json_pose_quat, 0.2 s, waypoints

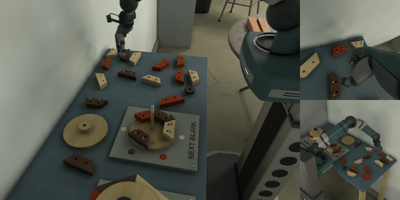R 634 -202 87, -8 46 -88, 47 -77 -44, 35, tips 14 12 124, 15 81 125, 7 43 74. Base. Camera 365 713 631, 11 -74 -66, -99 -14 -1
{"arm": {"position": [0.634, -0.202, 0.087], "rotation": [0.241, -0.939, -0.243, -0.021], "gripper": 0.035, "thumb": [0.014, 0.012, 0.124], "index": [0.015, 0.081, 0.125], "middle": [0.007, 0.043, 0.074]}, "base": [0.000, 0.000, 0.000]}

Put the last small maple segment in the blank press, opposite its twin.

{"arm": {"position": [0.672, -0.258, 0.078], "rotation": [0.150, -0.924, -0.350, -0.044], "thumb": [0.015, 0.011, 0.124], "middle": [0.007, 0.044, 0.073]}}
